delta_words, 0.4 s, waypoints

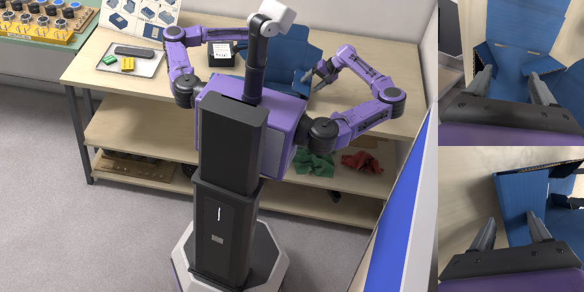R 434 1259 1638, -54 82 17, -81 -56 14, 60. L 199 1258 1680, 0 100 0, 19 0 98, 71. Base. Camera 2081, 3 71 71, 100 -4 0

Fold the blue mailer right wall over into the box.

R left 2 down 15 away 8 tipaway 6 cw 2 tipright 18 close 8 L down 7 away 2 tipaway 0 B500500500
